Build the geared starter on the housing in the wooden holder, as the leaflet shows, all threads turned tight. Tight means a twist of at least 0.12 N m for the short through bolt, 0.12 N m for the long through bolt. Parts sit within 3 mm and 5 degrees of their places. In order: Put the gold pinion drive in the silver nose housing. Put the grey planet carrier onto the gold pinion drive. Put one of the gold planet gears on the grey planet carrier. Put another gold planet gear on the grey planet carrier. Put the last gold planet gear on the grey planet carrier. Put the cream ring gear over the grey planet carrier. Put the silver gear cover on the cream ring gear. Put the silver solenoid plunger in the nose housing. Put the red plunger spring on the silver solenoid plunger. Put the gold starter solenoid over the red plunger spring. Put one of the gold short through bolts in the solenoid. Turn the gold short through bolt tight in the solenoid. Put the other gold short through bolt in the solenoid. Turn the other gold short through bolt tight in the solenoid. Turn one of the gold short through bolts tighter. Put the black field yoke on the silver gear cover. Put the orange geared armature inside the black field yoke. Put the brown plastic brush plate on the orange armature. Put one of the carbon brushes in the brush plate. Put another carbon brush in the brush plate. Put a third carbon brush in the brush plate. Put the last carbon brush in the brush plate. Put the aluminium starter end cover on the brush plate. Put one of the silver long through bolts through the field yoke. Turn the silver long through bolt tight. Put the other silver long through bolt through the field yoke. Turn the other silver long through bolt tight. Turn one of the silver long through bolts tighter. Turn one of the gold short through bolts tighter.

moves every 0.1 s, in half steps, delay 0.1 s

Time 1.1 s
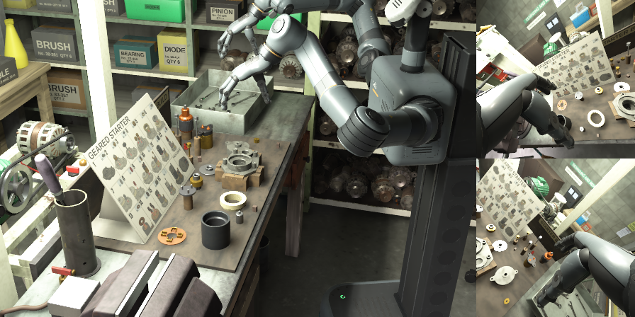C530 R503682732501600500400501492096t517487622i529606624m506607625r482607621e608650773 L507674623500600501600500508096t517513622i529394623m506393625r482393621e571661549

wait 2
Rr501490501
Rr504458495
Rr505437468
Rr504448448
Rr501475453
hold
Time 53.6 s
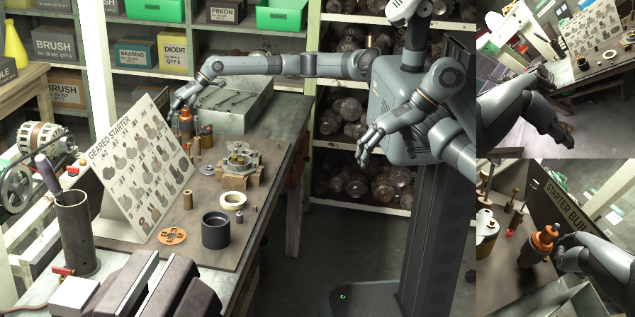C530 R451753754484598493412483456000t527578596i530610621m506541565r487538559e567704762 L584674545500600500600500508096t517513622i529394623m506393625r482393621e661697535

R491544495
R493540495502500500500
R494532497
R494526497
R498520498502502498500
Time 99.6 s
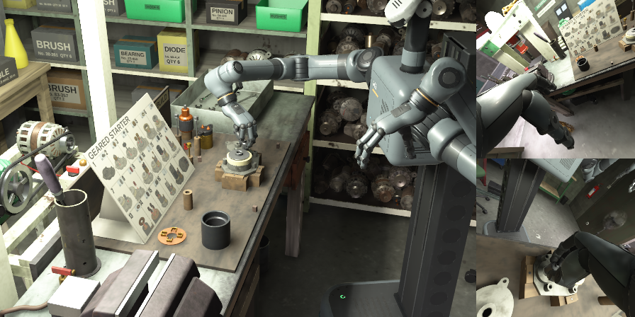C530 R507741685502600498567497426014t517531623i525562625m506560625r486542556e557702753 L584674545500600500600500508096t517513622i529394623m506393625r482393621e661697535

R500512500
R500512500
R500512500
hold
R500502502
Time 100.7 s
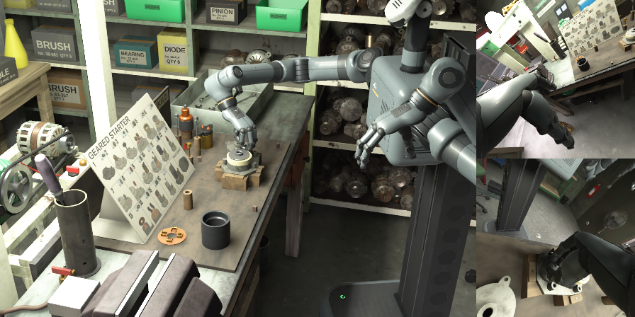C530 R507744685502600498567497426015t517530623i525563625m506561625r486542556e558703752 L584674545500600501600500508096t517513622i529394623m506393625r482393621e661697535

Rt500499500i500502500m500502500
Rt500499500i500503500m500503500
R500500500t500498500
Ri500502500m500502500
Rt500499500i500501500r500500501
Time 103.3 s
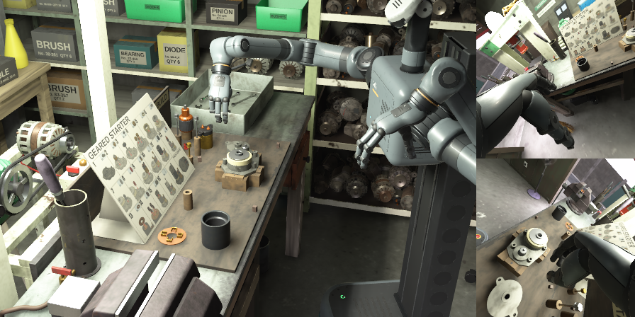C530 R489722697502600505477505403020t517529623i525565625m506565624r487540567e565691763 L584674545500600501600500508096t517513622i529394623m506393625r482393621e661697535

R455470530506568497500
R453472531504570498500
R453472531504570498500
R453472531504570496500e487478489
R454474528504570496500
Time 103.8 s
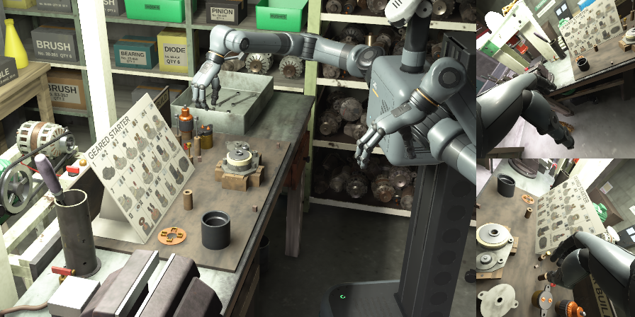C530 R475713706509599506420511441020t517529623i525565625m506565624r487540567e563684762 L584674545500600500600500508096t517513622i529394623m506393625r482393621e661697535

R454480528504570496500
R455488530501570494500
R453496533501570494500
R453510531501570494500
R455536530499568494500
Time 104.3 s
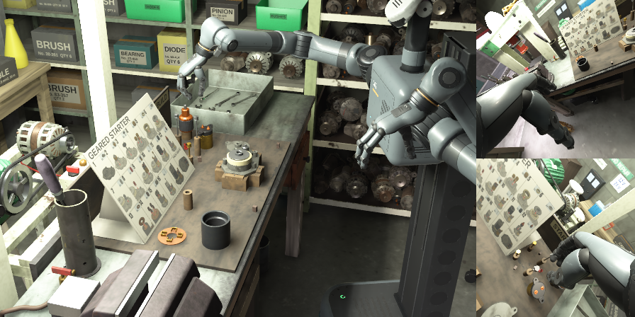C530 R464709714516599500401516496020t517529623i525565625m506565624r487540567e557682757 L584674545500600500600500508096t517513622i529394623m506393625r482393621e661697535

R458566528499564494500
R472602519500544496500
R487626509502522498500e501542494
R497636506502510500500
R500626502
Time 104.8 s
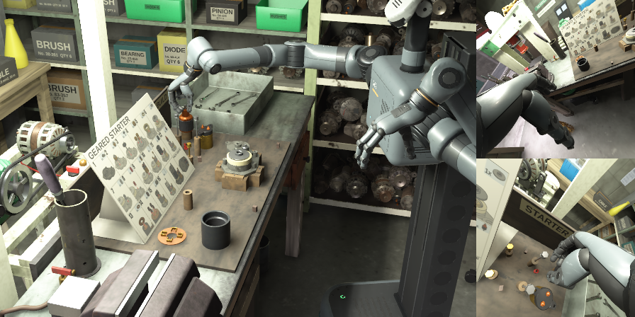C530 R455730719519598492411520540020t517529623i525565625m506565624r487540567e552689749 L584674545500600501600500508096t517513622i529394623m506393625r482393621e661697535

R502600500
R502572498
R500536500
hold
hold
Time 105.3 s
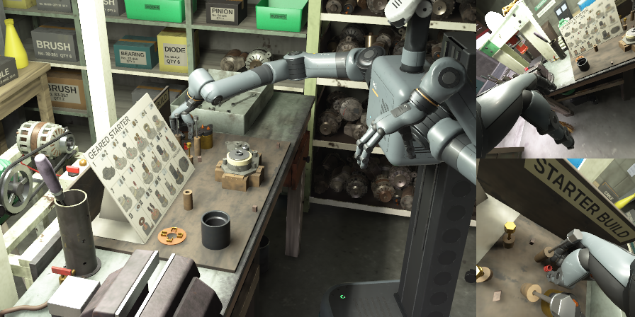C530 R455753719519598492411520542020t517529623i525565625m506565624r487540567e553698748 L584674545500600500600500508096t517513622i529394623m506393625r482393621e661697535

hold
hold
R500514500
R500528500498498500500
R500534498
R500528500
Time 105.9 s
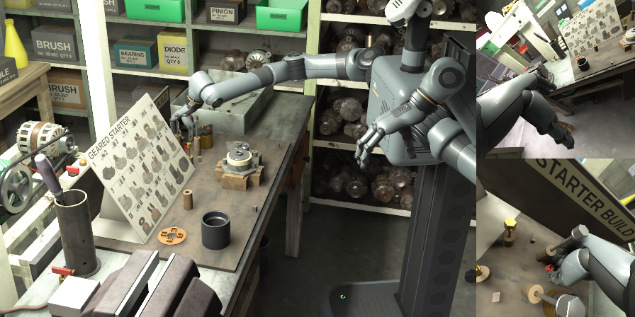C530 R455756719518598492411520541020t517529623i525565625m506565624r487540567e553700748 L584674545500600501600500508096t517513622i529394623m506393625r482393621e661697535

R500516500
hold
hold
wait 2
Rt500504500i500495500m500496500
hold
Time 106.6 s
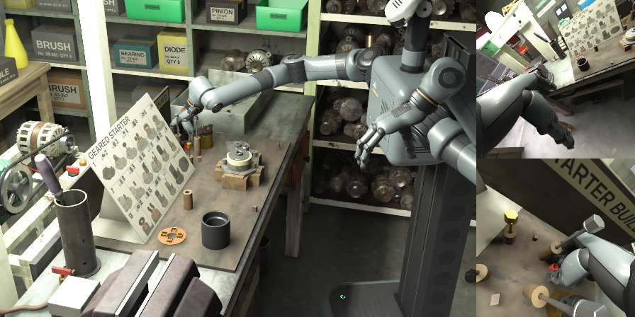C530 R455760719518598491411520541020t517529623i525565625m506565624r487540567e553701747 L584674545500600500600500508096t517513622i529394623m506393625r482393621e661697535

Ri500495500m500496500
Rt500503500i500495500m500496500
Rt500503500i500495500m500496500
Rt500501500i499495500m500496500
Ri500499500m500500499
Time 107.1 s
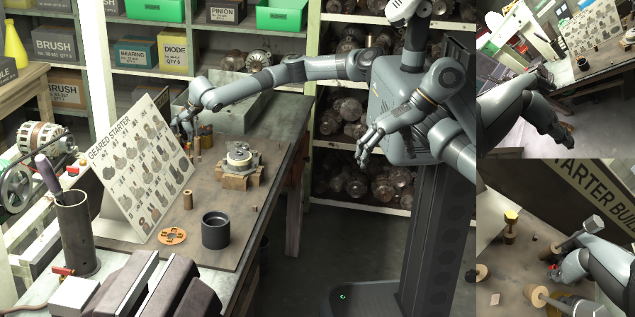C530 R455760719518598491411520541010t517533624i524558625m506559625r487540567e553701747 L584674545500600500600500508096t517513622i529394623m506393625r482393621e661697535

Rt501506498i500498499m500499499r500500498
Rt501509498m500498499r500500497
Ri500497499
R500486500i500496499m500496499r500500497
R500462500i500495498m500495498r500500497
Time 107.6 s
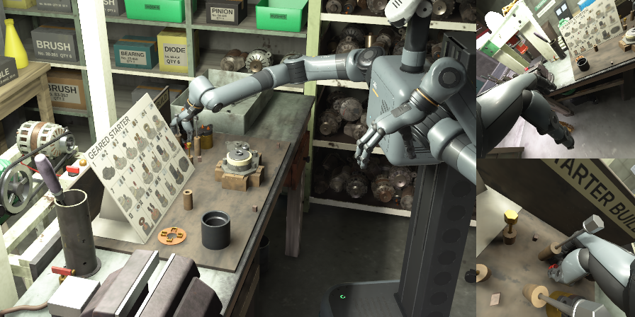C530 R455759719518598491411520541007t517535623i524557625m506559625r487540564e553701748 L584674545500600500600500508096t517513622i529394623m506393625r482393621e661697535

R500426500r500500497e497464510
R502394500r500500497
R502374500
R502368500i500497499r500500497
R519384486
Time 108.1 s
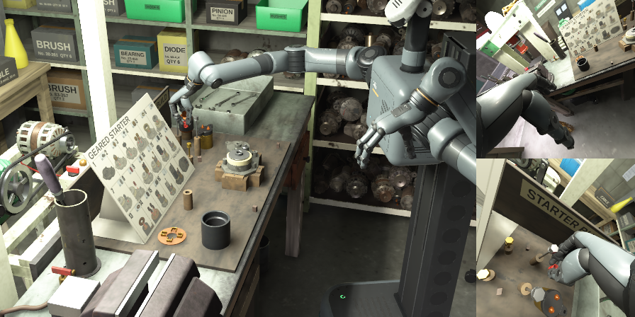C530 R455735719518598492411520541007t517534623i524556624m506558624r487540560e553692750 L584674545500600500600500508096t517513622i529394623m506393625r482393621e661697535

R553416463500496498500
R583456444500494498500t500507498r500501499e525482536
R602492434500492498500e536494543
R610514429500492498500
R612522427500492498500r500501499
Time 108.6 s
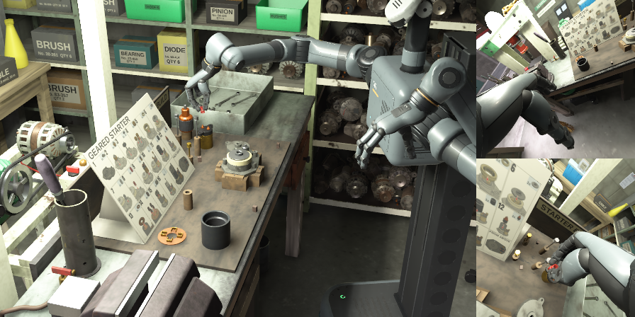C530 R474720707518598493409520537007t517534623i524556624m506558624r487541558e557686756 L584674545500600501600500508096t517513622i529394623m506393625r482393621e661697535

R612522425500492498500
R612520425500492498500
R604530432500494498500
R587544442500494498500e504516502
R559554460
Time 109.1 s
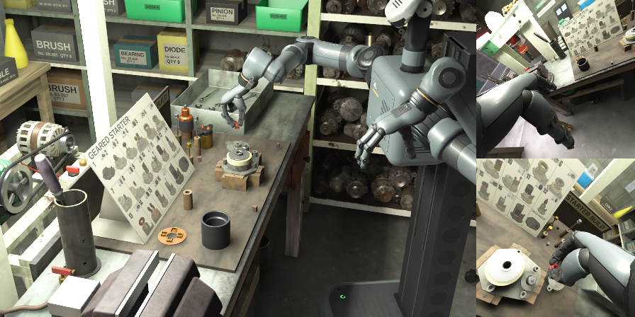C530 R502726688518598494407519531007t517534623i524556624m506558624r487542557e563689762 L584674545500600501600500508096t517513622i529394623m506393625r482393621e661697535

R526552481
R508540495
R500518500
hold
R500500500
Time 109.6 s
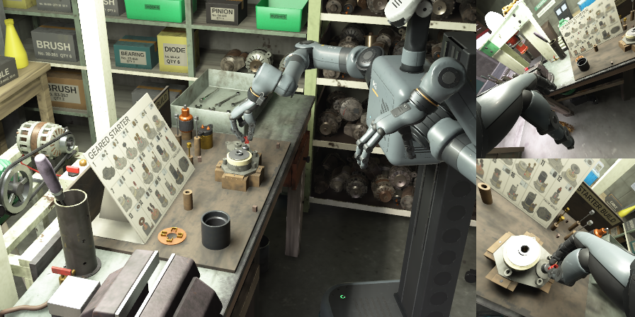C530 R508735685519598494407520530007t517534623i524556624m506558624r487542557e563693762 L584674545500600500600500508096t517513622i529394623m506393625r482393621e661697535

hold
hold
R498500500501498512500
R498498498502498522500
R500498498501500516500
R502500500501500506500
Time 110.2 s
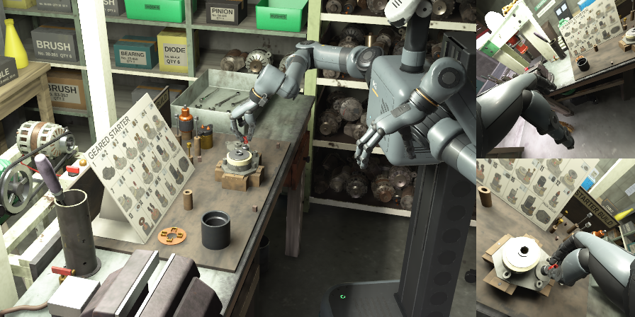C530 R507735684512599495405513529007t517534623i524556624m506558624r487542557e564693762 L584674545500600501600500508096t517513622i529394623m506393625r482393621e661697535

R500500500
hold
hold
hold
R502506498500500502500
R502512498500500504500
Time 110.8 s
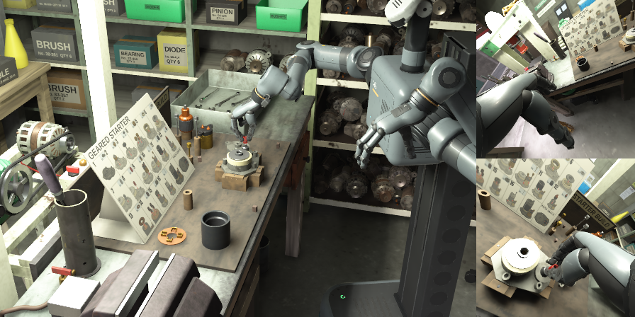C530 R507735684509599495405510529007t517534623i524556624m506558624r487542557e565693763 L584674545500600500600500508096t517513622i529394623m506393625r482393621e661697535

R502516498
R500514500
R500510500
hold
hold
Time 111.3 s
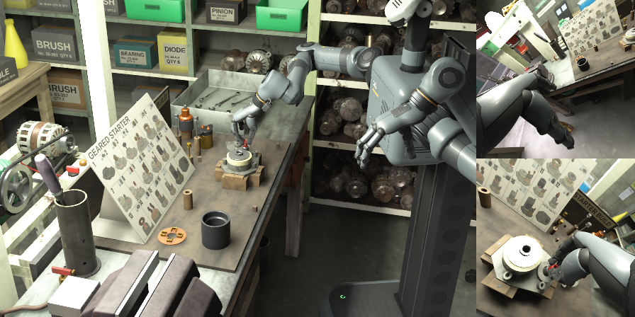C530 R507738684507600495405508529007t517534623i524556624m506558624r487542557e565695763 L584674545500600500600500508096t517513622i529394623m506393625r482393621e661697535

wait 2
Rt500504499i500499500m500498499
Rt500501500i500499500m500499500
Rt500499500i500501500m500501500
R500500500t500498500i500502500m500502500
Rt500498500i500503500m500503500
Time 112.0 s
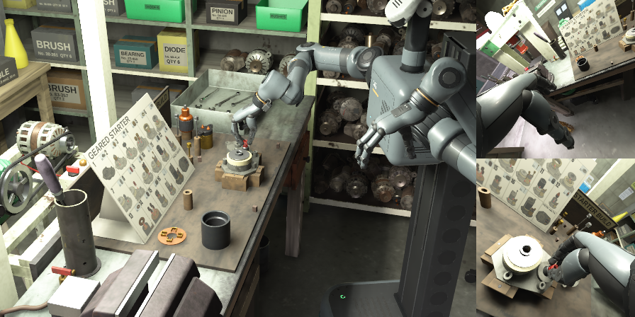C530 R507738684507600495405508529009t516533624i524557625m506559625r487542557e565695763 L584674545500600500600500508096t517513622i529394623m506393625r482393621e661697535

Rt500497500i500503500m500503500
Rt500492500i501510500m500508500r500499504
Rt500487500i501514500m500513500r500498506
Rt500483500i502518500m500517500r500499507
Rt500482500i502518500m500517500r500499506
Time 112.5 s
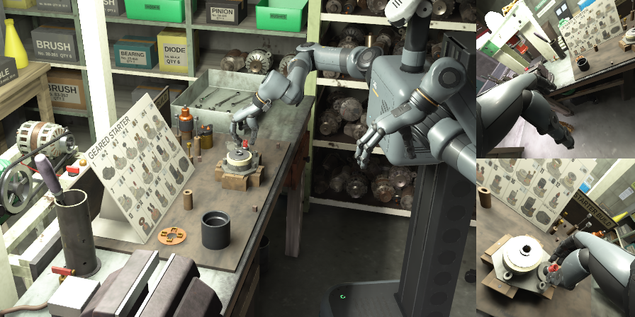C530 R507738684507600495405508529031t516523624i526570625m506571625r487540561e565695763 L584674545500600500600500508096t517513622i529394623m506393625r482393621e661697535

Rt500488500r500500504
hold
Rr500500501
hold
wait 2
R500488500
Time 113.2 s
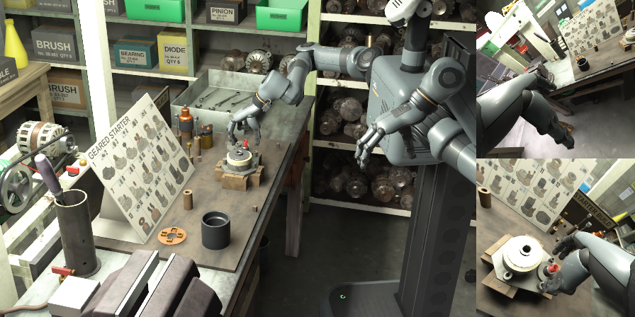C530 R507738684507600495405508529061t516508624i527585625m506585624r487540566e565695763 L584674545500600500600500508096t517513622i529394623m506393625r482393621e661697535

R500468500
R491458511502500502500
R473462533
R455478552502500502500e520470522
R444494566502500504500
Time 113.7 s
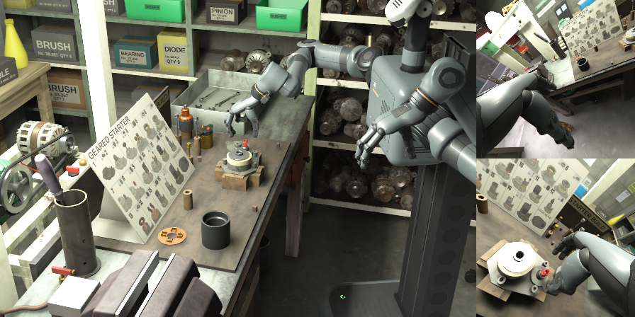C530 R505731687506600496405507529061t516508624i527585625m506585624r487540566e565692764 L584674545500600501600500508096t517513622i529394623m506393625r482393621e661697535

R438504572503500506500
R437506574
R439506574503502506500
R439506574503502506500
R439506574503500506500
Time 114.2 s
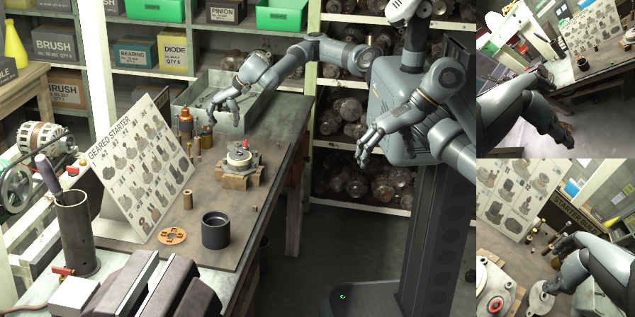C530 R488732706503600498405503530061t516508624i527585625m506585624r487540566e571688768 L584674545500600501600500508096t517513622i529394623m506393625r482393621e661697535

R439508574503500506500
R447514561
R462526544
R478526524502500502500
R493514511
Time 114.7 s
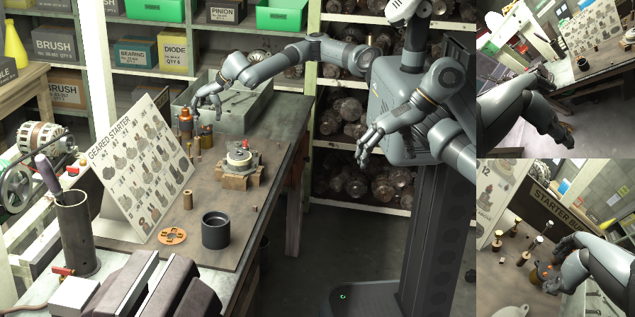C530 R474735723500600500405500530061t516508624i527585625m506585624r487540566e572689769 L584674545500600500600500508096t517513622i529394623m506393625r482393621e661697535

hold
R502500500
hold
hold
R500516498
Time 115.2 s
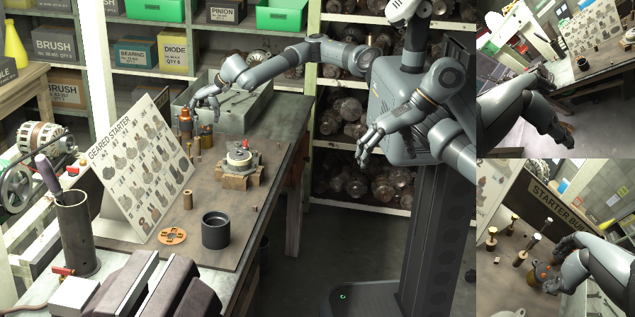C530 R473737724499600501405499530061t516508624i527585625m506585624r487540566e572689769 L584674545500600500600500508096t517513622i529394623m506393625r482393621e661697535

R500530498e502506500
R500534500
R500530500
R502530500
R502528500
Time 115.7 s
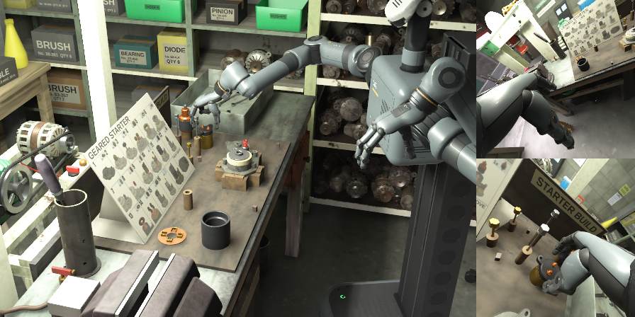C530 R473745724499600501404499530061t516508624i527585625m506585624r487540566e572692769 L584674545500600500600500508096t517513622i529394623m506393625r482393621e661697535

R500526500
R500522500
R500514500
hold
hold
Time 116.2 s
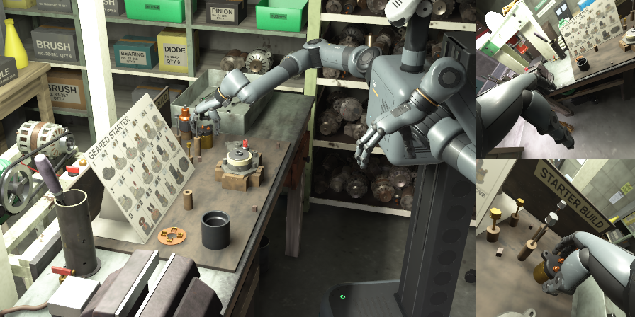C530 R473750724499600501405499530061t516508624i527585625m506585624r487540566e572694768 L584674545500600500600500508096t517513622i529394623m506393625r482393621e661697535

hold
Rt500505500i500495500m500495500
hold
Rt500505500i500495500m500495500
Rt500504500i500495500m500495500
Rt500504500i500495500m500495500
Rt500504500i500495500m500495500
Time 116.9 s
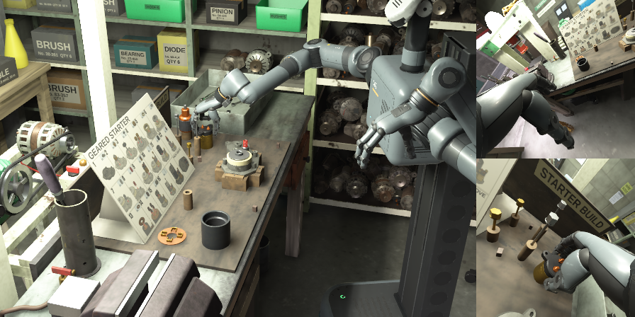C530 R473750724499600501405499530048t516514624i526578625m506578625r487540566e572694768 L584674545500600500600500508096t517513622i529394623m506393625r482393621e661697535

Rt500504500i500501500m500501500
Ri500498500m500498500
Rt501514498i499493499m500493498r500500498
Rt502524495i499487498m500487497r500500497
R504488500498498500500t503526493i499486497m500486495
R512468497498492500500t503528493i499484497m500485496r500500497
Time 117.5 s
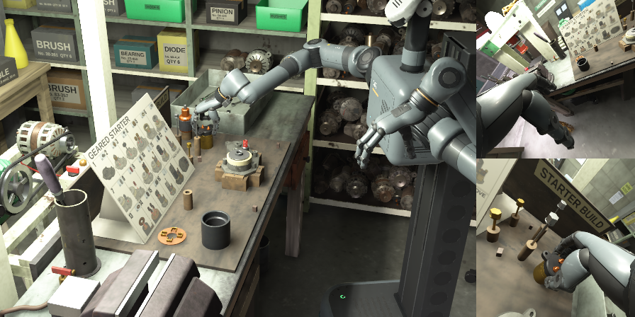C530 R473750724499600501404499530042t516518624i526576625m506576625r487540564e573694769 L584674545500600500600500508096t517513622i529394623m506393625r482393621e661697535

R527450491500474502500m500484496r500500497
R553446485502454502500
R570450479500440502500m500485496r500500497
R572454475500434500500
R567454470500430500500
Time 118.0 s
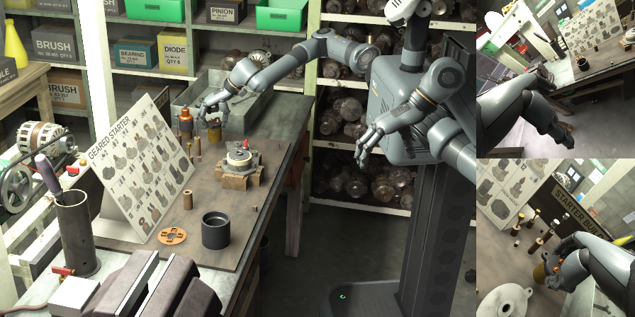C530 R483741721499600500400499500042t516517624i526575625m506575625r487540561e582684775 L584674545500600501600500508096t517513622i529394623m506393625r482393621e661697535

R563458464500432500500r500501498
R559458460500432500500
R552458457500432500500
R543456450500432500500r500501499
R537458442500432498500
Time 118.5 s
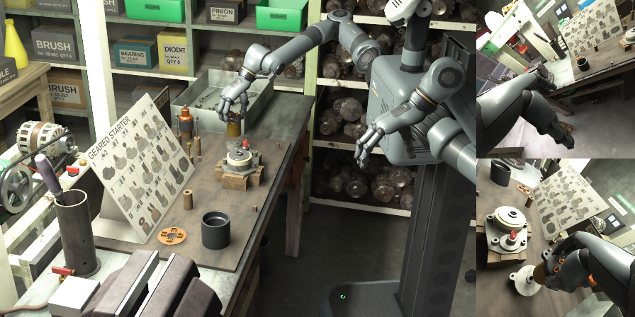C530 R499731712498600500419499441042t516517624i526575625m506575625r487541558e593670777 L584674545500600500600500508096t517513622i529394623m506393625r482393621e661697535

R526458433498432498500e459516490
R517458426498432498500e438530482
R513458420500432498500e423540473
R511462423500436500500e420538465
R508480439500450500500
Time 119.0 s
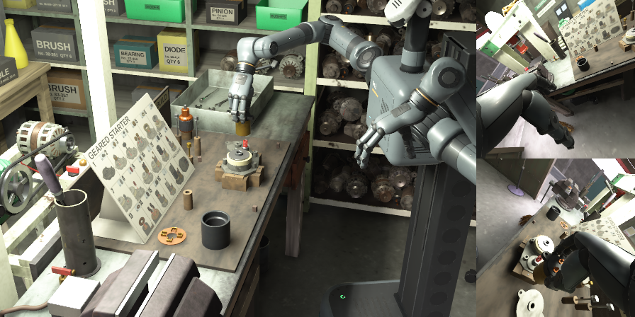C530 R506721694500600499470499405042t516517624i526575625m506575625r487542557e581676773 L584674546500600500600500508096t517513622i529394623m506393625r482393621e661697535

R507506463500470500500
R503516486500486500500
R502508498
hold
hold
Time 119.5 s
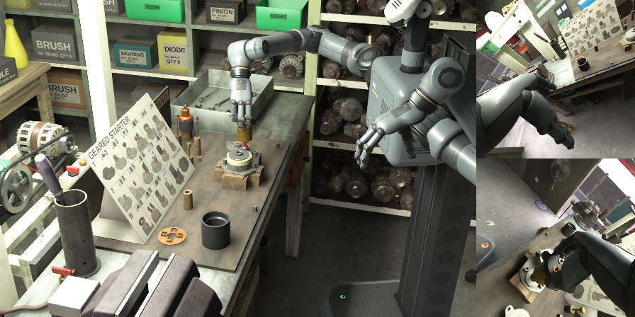C530 R507722685500600499496499400042t516517624i526575625m506575625r487542557e571681768 L584674545500600500600500508096t517513622i529394623m506393625r482393621e661697535

hold
hold
hold
R502512500
R502528498
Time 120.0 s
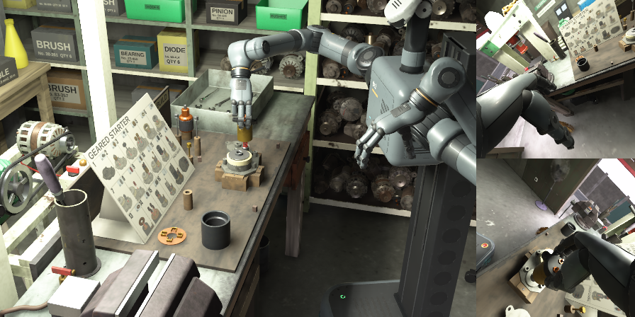C530 R507722685500600499496499400042t516517624i526575625m506575625r487542557e571681769 L584674545500600500600500508096t517513622i529394623m506393625r482393621e661697535

R502532498498500500500
R502524500
R502518500
R502512500
R502510500
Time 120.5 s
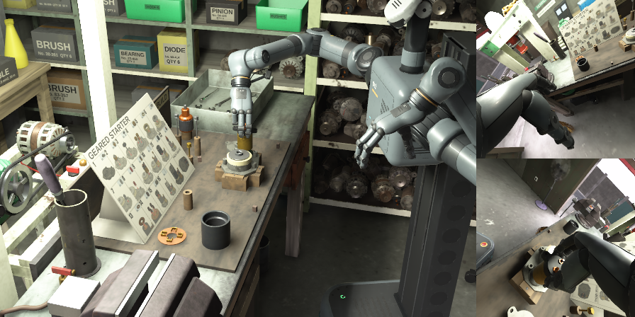C530 R507730685500600498496498400042t516517624i526575625m506575625r487542557e572684769 L584674545500600500600500508096t517513622i529394623m506393625r482393621e661697535

R502510500
R502512500
R500510500
hold
hold
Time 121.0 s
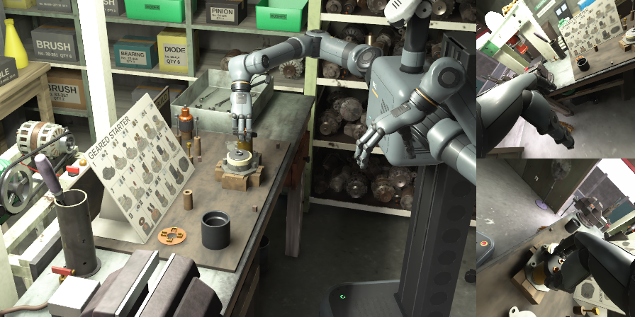C530 R507734685500600498496498400042t516517624i526575625m506575625r487542557e572685769 L584674545500600500600500508096t517513622i529394623m506393625r482393621e661697535

R502496500
hold
hold
R502500500t502521495i499489498m500489496r500501499
Rt501507499i500496499m500496499r500501500
Rt500499500i500501500m500501500r500499500
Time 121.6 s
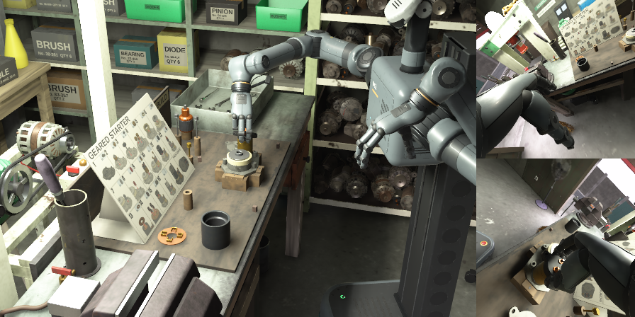C530 R507734685499600498496498400042t516517624i526575625m506576625r486543557e572685769 L584674545500600500600500508096t517513622i529394623m506393625r482393621e661697535

R500498500t500499500i500501500m500501500r500499501
Rt500499500i500502500m500502500
Rt500498500i500502500m500502500
Rt500495500i500505500m500505500r500500501
Rm500504500r500499505
Rt501498500i500502500m500502500r500498506
Rr500499506
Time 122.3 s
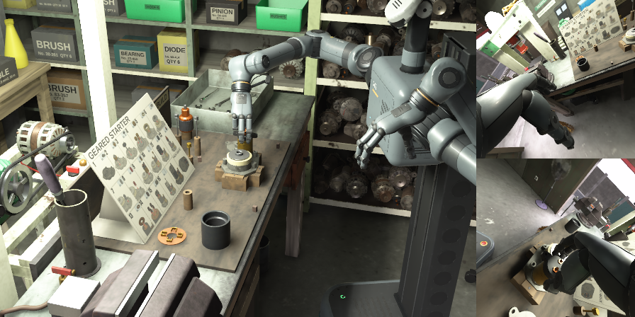C530 R507733685500600498496498400055t516511624i527582625m506582625r487541560e572685769 L584674545500600500600500508096t517513622i529394623m506393625r482393621e661697535

R500498500t500501500r500500505
R500482500t500501500
R500464500t500501500
R500456500
R502458500
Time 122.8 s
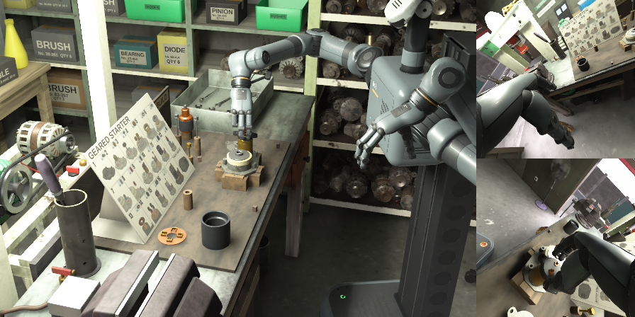C530 R507728685499600498496498400054t517512624i527581625m506582625r487540566e572684769 L584674545500600500600500508096t517513622i529394623m506393625r482393621e661697535

R500474500
hold
hold
R484488501500498500500t500503500i500497500m500497500
R464478503t500508500i499492500m500491500e475498486
